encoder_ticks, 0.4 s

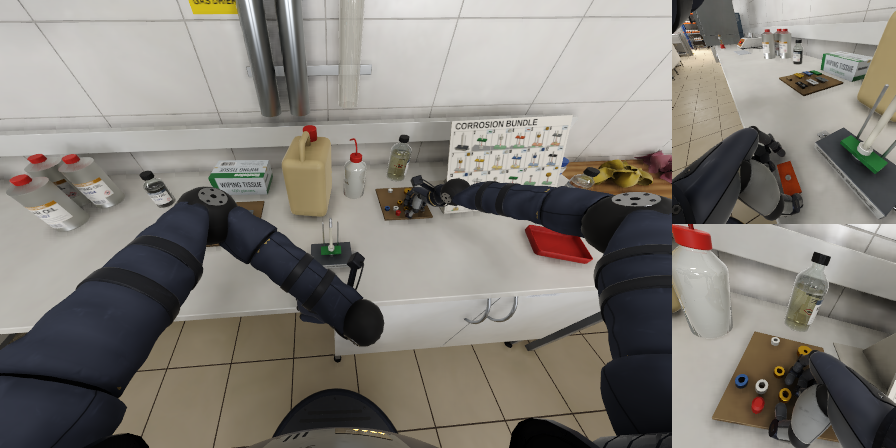R joints 87 40 -119 66 -91 20 -130, 709 -266 6, 6 37 -93, 99 -16 0, 16, tips 17 25 107, 17 68 108, 6 44 74, -10 40 66, -21 39 59. L joints 83 -1 -120 114 -121 114 34, 402 35 17, 55 -8 -83, -15 -99 0, 38, tips 15 -11 124, 15 -83 126, 6 -44 75, -10 -40 66, -22 -39 60. Torso joints 679. Base. Camera 130 -2 560, 68 -2 -73, -3 -100 0
3040,2507,697,2798,1016,2273,566,16,17,25,107,17,68,108,6,44,74,-10,40,66,-21,39,59,2996,2032,685,3345,672,3341,2438,38,15,-11,124,15,-83,126,6,-44,75,-10,-40,66,-22,-39,60,679,0,0,2048

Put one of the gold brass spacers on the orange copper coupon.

3040,2506,697,2798,1015,2273,567,9,17,30,107,17,63,108,6,44,74,-10,40,66,-21,39,59,2996,2032,685,3345,672,3341,2438,30,15,-17,124,15,-79,126,6,-44,75,-10,-40,66,-21,-39,60,679,0,0,2048
